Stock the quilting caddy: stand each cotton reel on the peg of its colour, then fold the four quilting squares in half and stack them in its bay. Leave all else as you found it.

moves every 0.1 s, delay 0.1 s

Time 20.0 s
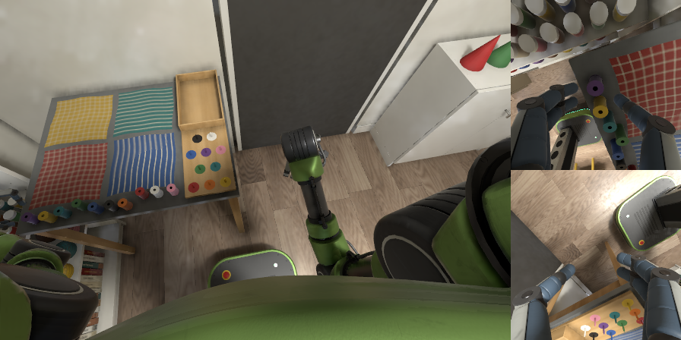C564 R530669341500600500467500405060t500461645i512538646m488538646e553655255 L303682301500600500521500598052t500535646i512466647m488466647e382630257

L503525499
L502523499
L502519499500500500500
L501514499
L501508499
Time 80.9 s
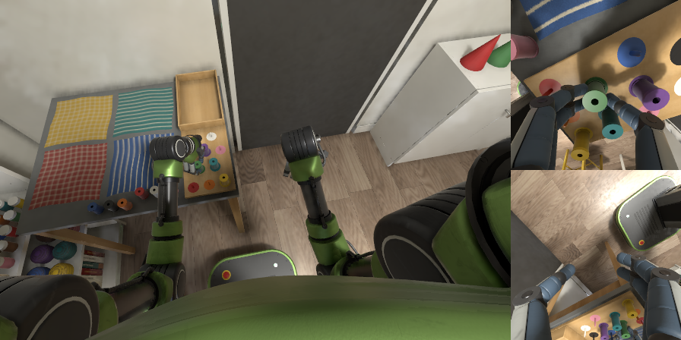C564 R529669341500600500467500405060t500461645i512538646m488538646e552655255 L444690350500600500532500595022t500521645i512481647m488482646e441654249

Lt500501500i500499500m500499500
Lt500502500i500498500m500498500
Lt500503500i500497500m500497500
Lt500503500i500496500m500496500
Lt500510500i500490500m500490500
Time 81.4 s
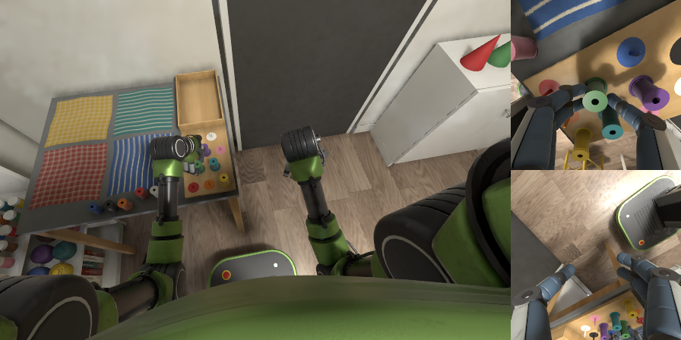C564 R529669341500600500467500405060t500461645i512538646m488538646e552655255 L444690350500600500533500594028t500524645i512478647m488479646e441654250

Lt500511500i500488499m500487500
hold
Li500495500
hold
hold
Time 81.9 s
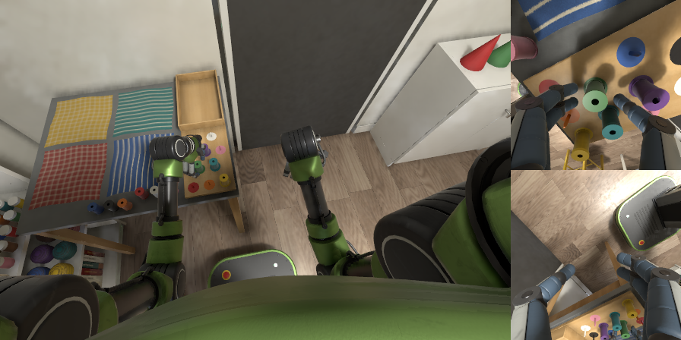C564 R529669341500600500467500405060t500461645i512538646m488538646e552655255 L444690350500600500533500594052t500535645i512466647m488466646e441654250

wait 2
L501492499
L500484499
L500471499
L497463498
L485462492500499500500
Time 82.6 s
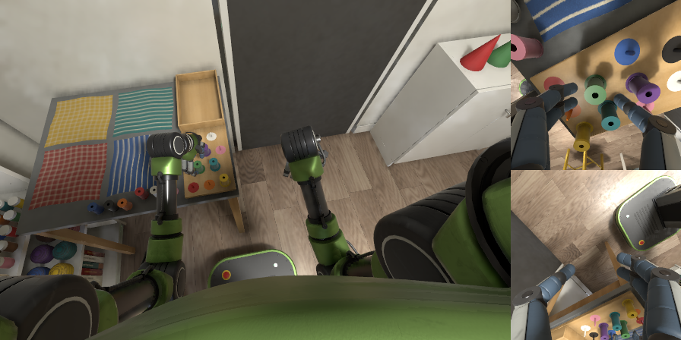C564 R529669341500600500467500405060t500461645i512538646m488538646e552655255 L444685350500600500533500594052t500535645i512466647m488466646e441654251

L471468485500498500500
L457479479500497500500
L448489476500497500500
L444496474500497500500
L442500473499497501500
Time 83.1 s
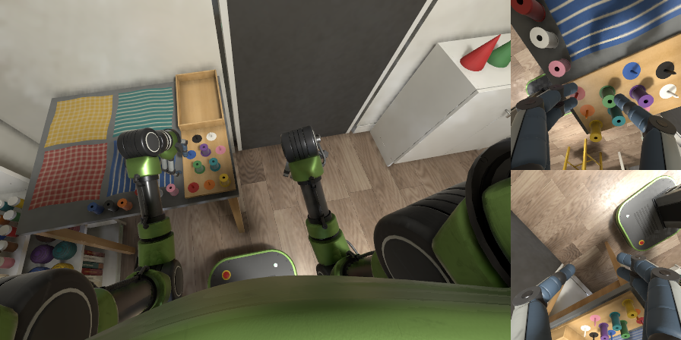C564 R529669341500600500467500405060t500461645i512538646m488538646e552655255 L430675344500600500530500595052t500535645i512466647m488466646e440654250

L442500473500496501500
L443500472499496501500
L443500472500496500500
L443500473500497500500
L442500473500497501500
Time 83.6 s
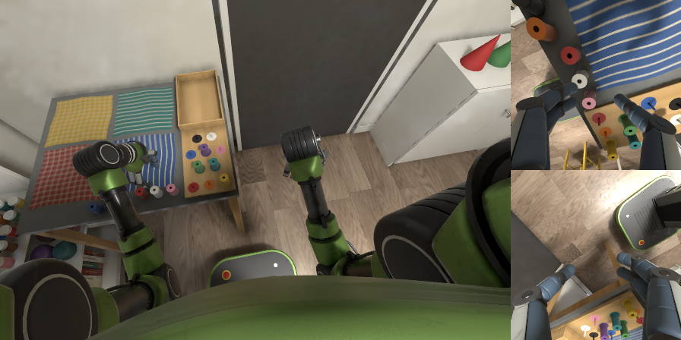C564 R529669341500600500467500405060t500461645i512538646m488538646e552655255 L407675333500600500526500597052t500535645i512466647m488466646e438655246

L442500473500497501500
L442500473500496501500
L443500473
L443500473499497501500
L443499473499497501500
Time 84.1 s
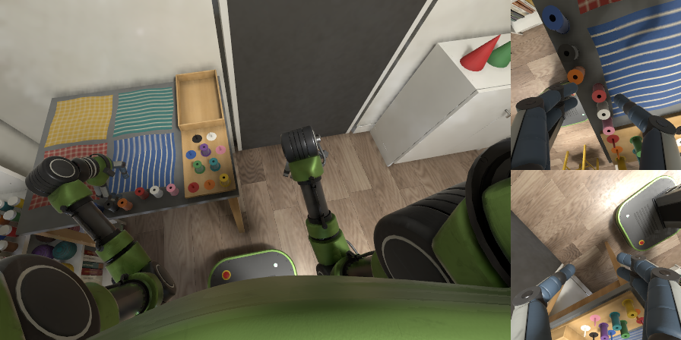C564 R529669341500600500467500405060t500461645i512538646m488538646e552655255 L383675322500600500521499598052t500535645i512466647m488466646e434654247

L443500473499496500500
L444501473500495501500
L451507476
L460513480
L474518487
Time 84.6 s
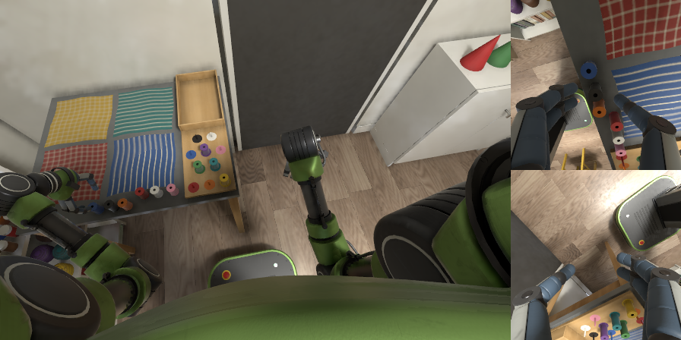C564 R529669341500600500467500405060t500461645i512538646m488538646e552655255 L361677312500600500516500599052t500535645i512466647m488466646e426653249

L487519493
L496514497
hold
hold
hold
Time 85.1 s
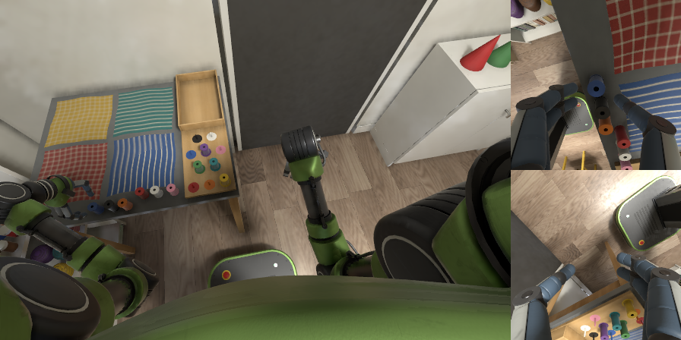C564 R529669341500600500467500405060t500461645i512538646m488538646e552655255 L356683310500600500516500599052t500535645i512466647m488466646e424653249

hold
hold
hold
L502499500
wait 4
L501507499500500499500
L501514499
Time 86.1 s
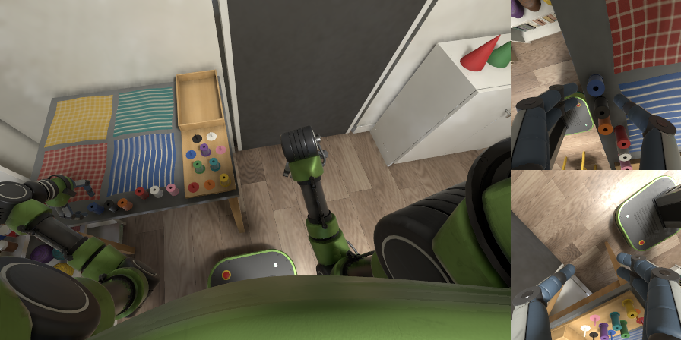C564 R529669341500600500467500405060t500461645i512538646m488538646e552655255 L357683310499600500516500599052t500535645i512466647m488466646e424653249

L501520499
L501521500
L500521500
L501520500
L500515499
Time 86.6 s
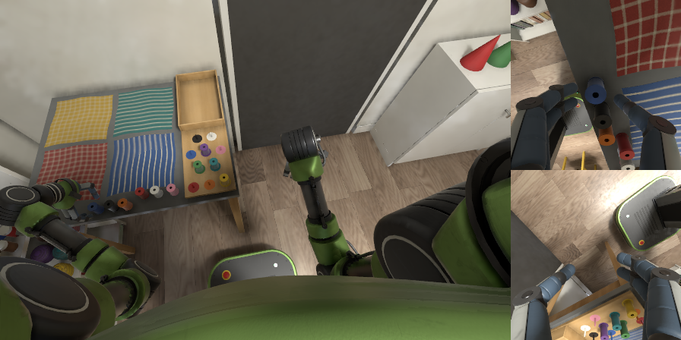C564 R529669341500600500467500405060t500461645i512538646m488538646e552655255 L357690310501600500516500599052t500535645i512466647m488466646e425653248

L501508499
hold
Lt500496500i500505499m500504500
Lt500495500i500505499
Li500505500m500505500
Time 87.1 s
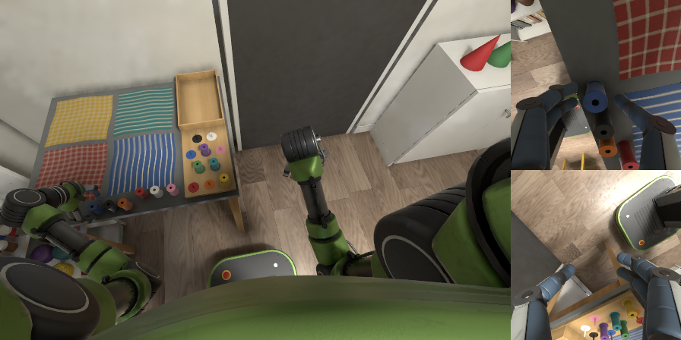C564 R529669341500600500467500405060t500461645i512538646m488538646e552655255 L357694310500600500516500599051t500535645i512466647m488466646e426653248

Lt500495500i500504500m500504500
Lt500495500i500504500m500504500
Li500505500m500504500
Lt500496500m500504500
Lt500496500i500504500m500504500
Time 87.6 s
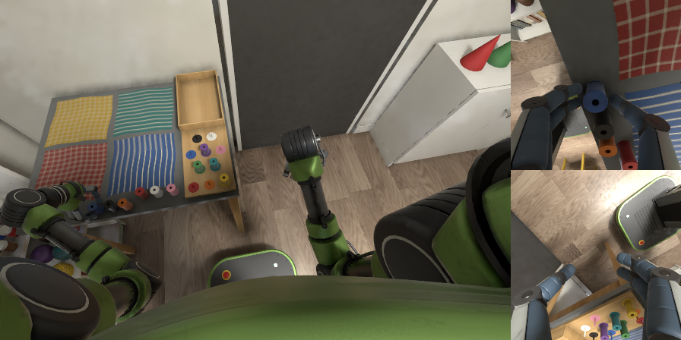C564 R529669341500600500467500405060t500461645i512538646m488538646e552655255 L357694310500600500516500599037t500527645i512473646m488473646e426653248

Lt500496500i500504500m500504500
Lt500496500i500504500m500504500
Lt500496500i500504500m500504500
Lt500496500i500504500m500504500
Lt500501500i500499500m500504500
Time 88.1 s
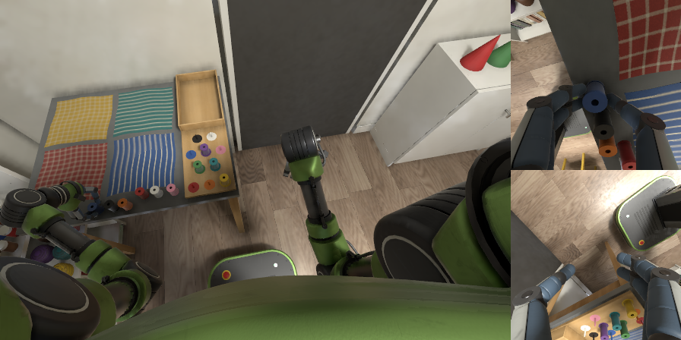C564 R529669341500600500467500405060t500461645i512538646m488538646e552655255 L357694310500600500516500599027t500522645i512478646m488478646e426653248

Lt500499500i500501500m500499500
Lt500492497i500506498m500504498
Lt500484494i500511496m500509497
Lt500486495
Lt500488496m500510497
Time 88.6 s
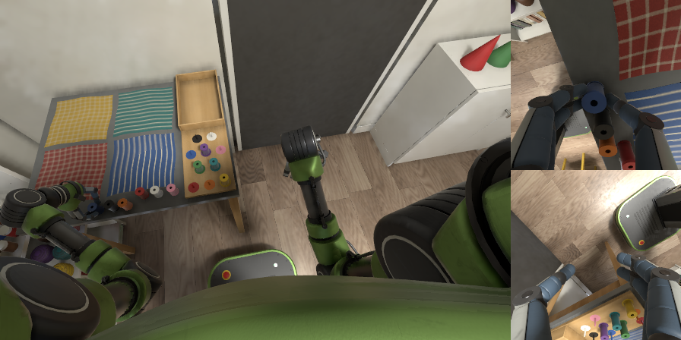C564 R529669341500600500467500405060t500461645i512538646m488538646e552655255 L357694310500600500516500599023t500519645i512480646m488480646e426653248

Li500511497
Lt500488496
Lm500511497
hold
Lt500487495i500512496
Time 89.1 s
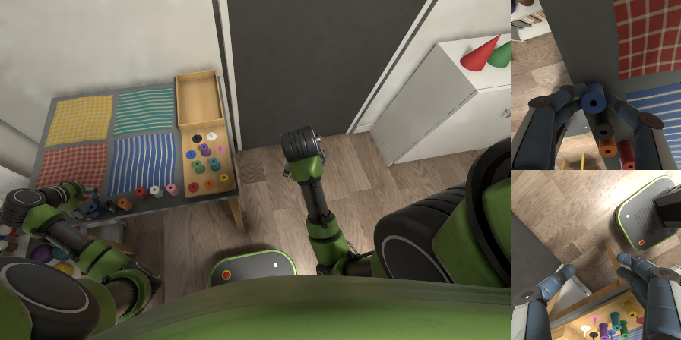C564 R529669341500600500467500405060t500461645i512538646m488538646e552655255 L357694310500600500516500599022t500519644i512480646m488480646e426653248

L501495499
L501489499m500511496
L500478500
L500466500
L504457503
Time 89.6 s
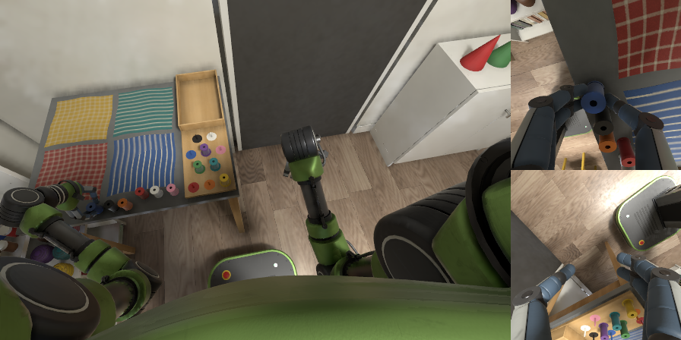C564 R529669341500600500467500405060t500461645i512538646m488538646e552655255 L357691310500600500516500599022t500519644i512480646m488480646e426653248

L511452507
L522459516500501500500
L535473525500502500500
L545487532500503500500
L551495535500504500500
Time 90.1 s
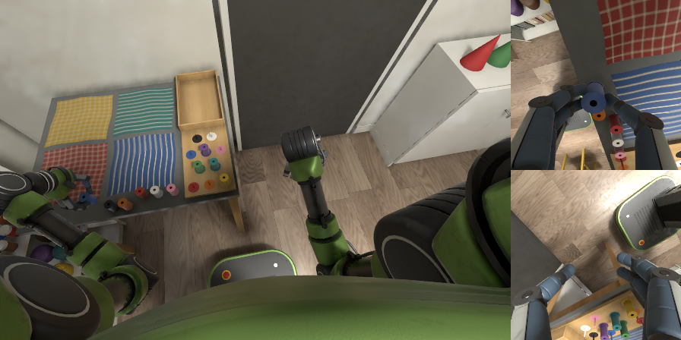C564 R529669341500600500467500405060t500461645i512538646m488538646e552655255 L362675314500600500517500599022t500519644i512480646m488480646e424653251

L553498536500504500500
L553499537
L553499537501503500500
L553500537501503500500
L553500537501504500500
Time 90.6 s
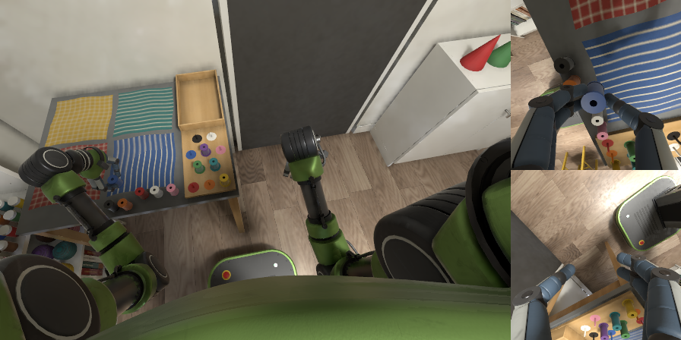C564 R529669341500600500467500405060t500461645i512538646m488538646e552655255 L384674331499600500522501598022t500519644i512480646m488480646e431653253

L553499537500504499500
L553499537500504499500t500486495i500513496m500512496
L552499537
L552499537501503500500
L552499537501503500500
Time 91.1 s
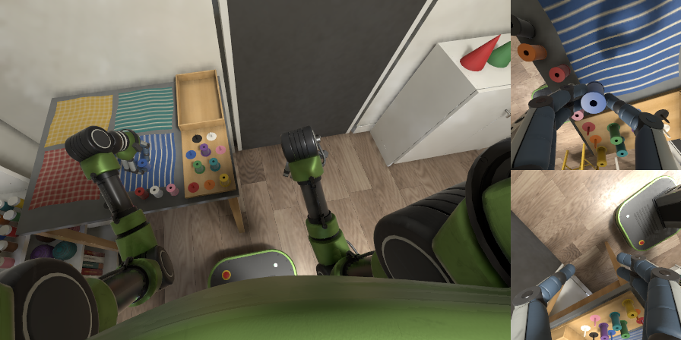C564 R529669341500600500467500405060t500461645i512538646m488538646e552655255 L403674345500600499526501596022t500519644i512480646m488480646e433653257

L553499537501504500500
L553499538
L550501535501503499500
L545504532501503499500
L534510523
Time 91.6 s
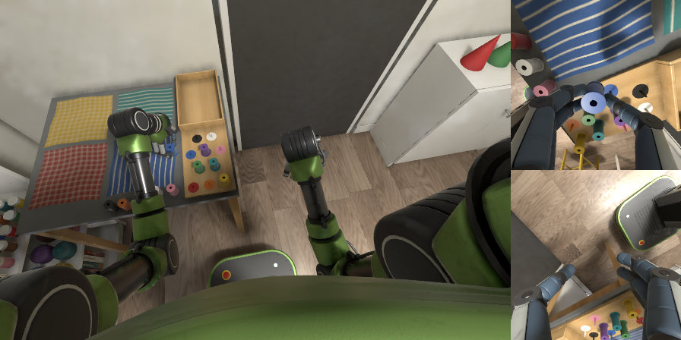C564 R529669341500600500467500405060t500461645i512538646m488538646e552655255 L424674361499600500530501595022t500519644i512480646m488480646e436651266

L521515514500502500500t500485494i500514495m500514495
L510515505
L503510501
hold
hold
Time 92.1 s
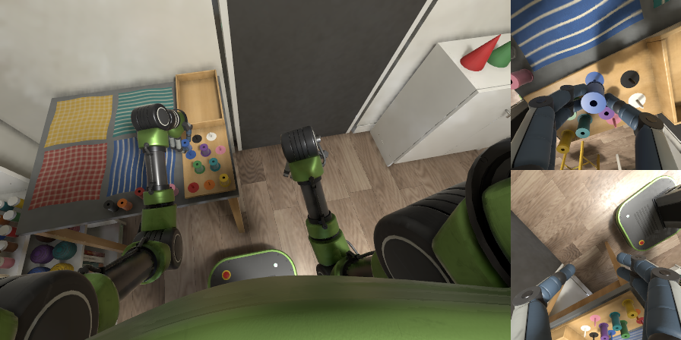C564 R529669341500600500467500405060t500461645i512538646m488538646e552655254 L433679367500600499533501594022t500519644i512480646m488480646e438650269

hold
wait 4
L499499499
hold
hold
hold
